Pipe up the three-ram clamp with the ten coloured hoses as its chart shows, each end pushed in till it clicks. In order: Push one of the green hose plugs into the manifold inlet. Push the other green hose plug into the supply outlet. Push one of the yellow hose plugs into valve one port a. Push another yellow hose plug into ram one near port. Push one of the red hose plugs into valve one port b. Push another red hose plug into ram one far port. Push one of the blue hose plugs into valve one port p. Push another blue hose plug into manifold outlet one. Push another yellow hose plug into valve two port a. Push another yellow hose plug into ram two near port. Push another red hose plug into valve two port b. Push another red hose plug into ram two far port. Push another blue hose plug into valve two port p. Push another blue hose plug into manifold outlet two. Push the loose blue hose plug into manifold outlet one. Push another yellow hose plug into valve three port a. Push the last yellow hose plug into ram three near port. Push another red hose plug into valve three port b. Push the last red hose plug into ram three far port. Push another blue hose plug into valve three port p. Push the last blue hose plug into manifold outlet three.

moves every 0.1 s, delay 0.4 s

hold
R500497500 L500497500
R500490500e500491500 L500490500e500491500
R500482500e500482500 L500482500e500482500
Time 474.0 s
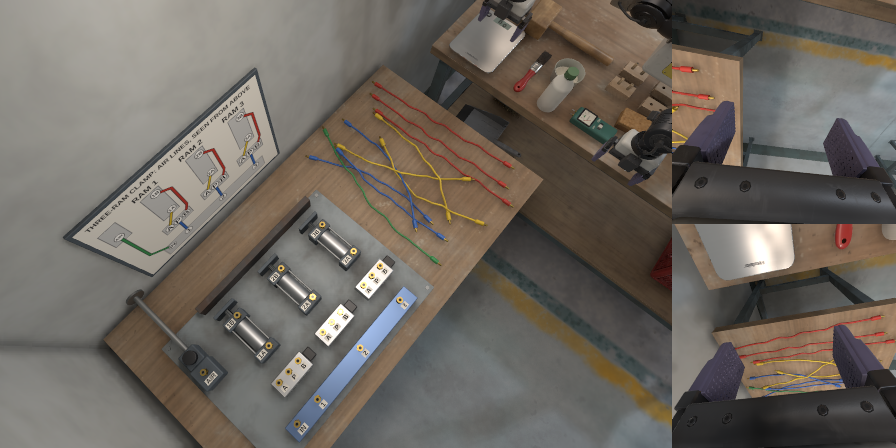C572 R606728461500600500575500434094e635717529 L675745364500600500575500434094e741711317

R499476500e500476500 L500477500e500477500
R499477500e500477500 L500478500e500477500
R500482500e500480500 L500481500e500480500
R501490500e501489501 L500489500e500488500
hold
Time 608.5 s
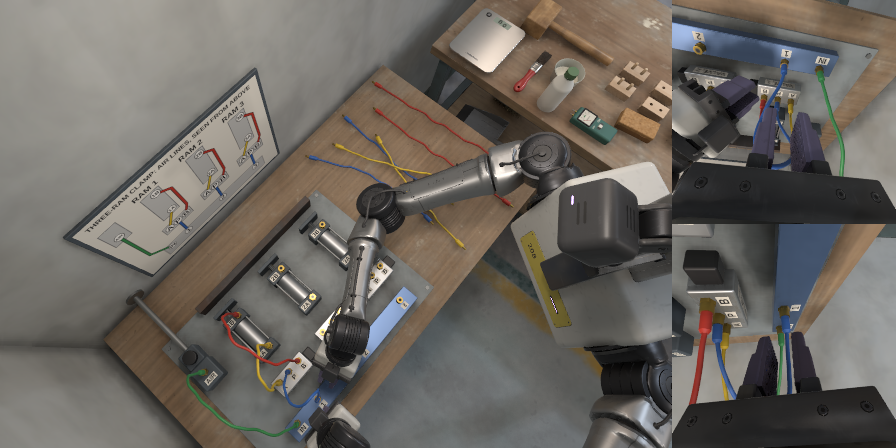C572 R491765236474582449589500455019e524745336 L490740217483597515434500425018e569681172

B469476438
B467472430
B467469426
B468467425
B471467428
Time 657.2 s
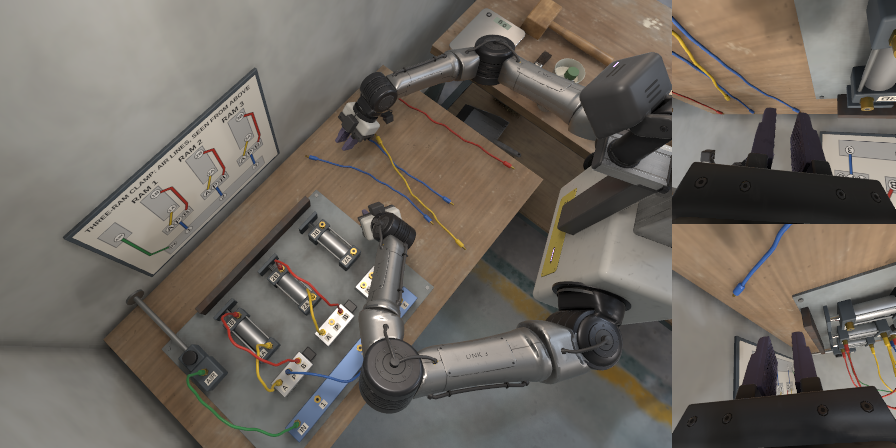C572 R501759389454582466560500420019e598728434 L518762339478582554407500463019e519691240

R497501505507484493500 L513504500489497496500
R497500506508484494500 L514504500488498495500
R497500506509484494500 L514503500488498495500
R497500506509484494500 L513503500489497495500
R496501505509484495500 L513503500489497495500
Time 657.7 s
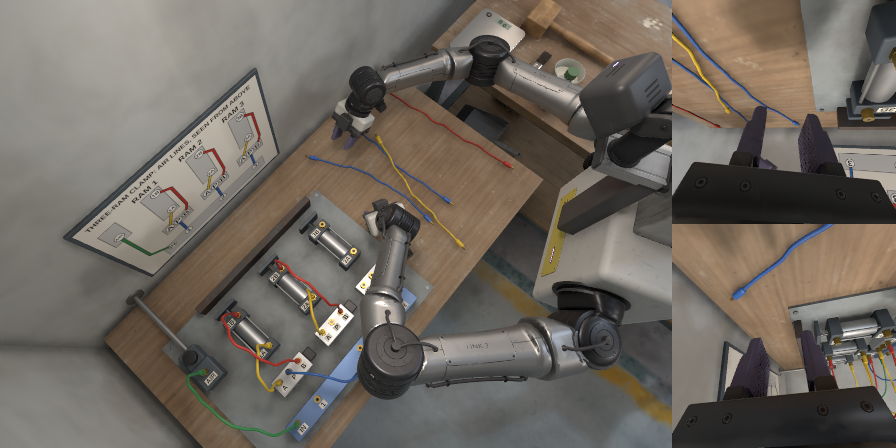C572 R500759391472590466577500436035e591724430 L524764339482590540409500459036e519686248

R496501505509484496500 L513503500489497494500
R496501505509484496500 L513503501489498494500
R496500505510484497500 L513504501489498494500e502497521
R496501504510484497500 L513503501489497495500e503496522
R496501504510484498500 L513503501489497495500
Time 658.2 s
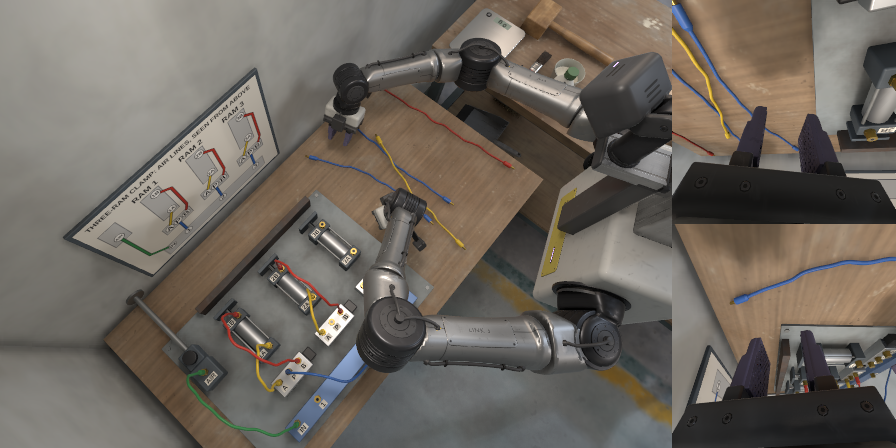C572 R498759394489596475592500462035e583719422 L531766339490598520411500455036e519683259

R496501504510484499500 L513503501489497494500
R496500504511483499500 L513503501489497493500
R496500505511483500500 L513503501489498494500
R496500503510484501500 L513503501490498494500
R496502504510484501500e498494496 L512503501490497494500
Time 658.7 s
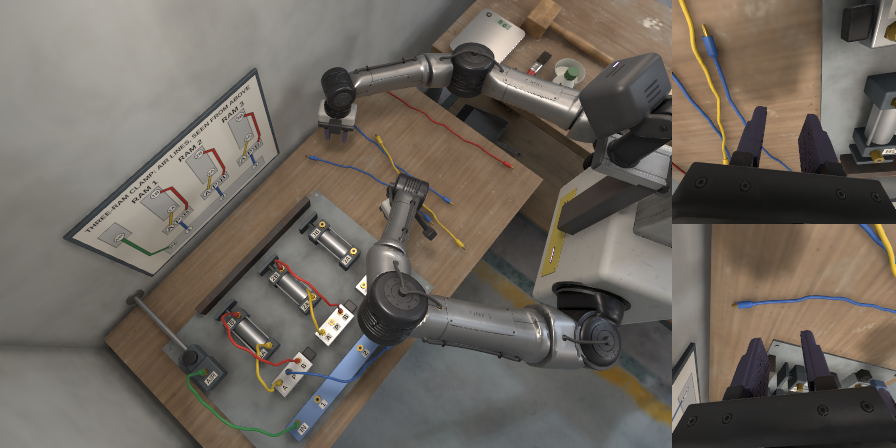C572 R495760396499600492600500493035e577715415 L538767340501600498413500450036e520683270

R496501503510484501500e497494496 L512502501489497494500
R496501503510484502500e498493499 L512502501489498493500
R496501502510484503500e501495502 L513503502490498493500
R497501503509484503500 L513503502490497493500
R497501502509484504500 L513502501490497493500
